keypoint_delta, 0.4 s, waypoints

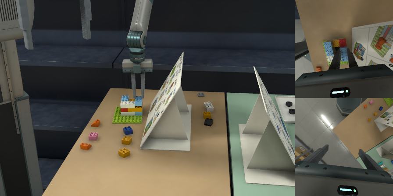R -207 228 865, 0 100 0, 83 0 56, 128. L -55 697 1612, 0 100 0, 100 0 -3, 25. Base. Camera 1604, -1 40 91, 100 2 0

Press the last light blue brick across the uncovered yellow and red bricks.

R499500500500499500500499500 L496530496475501508525500506 B500500500
